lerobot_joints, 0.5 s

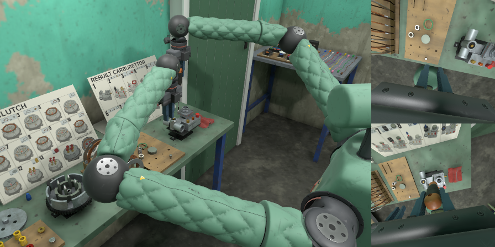R joints 125 31 -106 84 119 -96 -129, 825 -130 1122, 0 0 -100, -1 -100 0, 32. L joints 104 32 -82 101 -75 102 -109, 732 45 1027, 0 0 -100, 0 -100 0, 21. Torso joints 451. Base. Camera 49 835 1626, 52 -68 -52, -79 -61 2
{"right_j1.pos": 125.1, "right_j2.pos": 30.9, "right_j3.pos": -106.3, "right_j4.pos": 84.1, "right_j5.pos": 118.5, "right_j6.pos": -95.7, "right_j7.pos": -129.1, "right_grip.pos": 30, "left_j1.pos": 104.1, "left_j2.pos": 31.7, "left_j3.pos": -81.7, "left_j4.pos": 100.9, "left_j5.pos": -75.4, "left_j6.pos": 102.5, "left_j7.pos": -108.5, "left_grip.pos": 19, "t1.pos": 451.3, "forward.pos": 0.0, "left.pos": 0.0, "turn_left.pos": 0.0}

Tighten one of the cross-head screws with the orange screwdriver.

{"right_j1.pos": 128.8, "right_j2.pos": 29.8, "right_j3.pos": -113.2, "right_j4.pos": 84.5, "right_j5.pos": 122.3, "right_j6.pos": -91.3, "right_j7.pos": -89.2, "right_grip.pos": 0, "left_j1.pos": 104.0, "left_j2.pos": 31.6, "left_j3.pos": -81.7, "left_j4.pos": 100.7, "left_j5.pos": -75.4, "left_j6.pos": 102.5, "left_j7.pos": -108.6, "left_grip.pos": 19, "t1.pos": 451.0, "forward.pos": 0.0, "left.pos": 0.0, "turn_left.pos": 0.0}
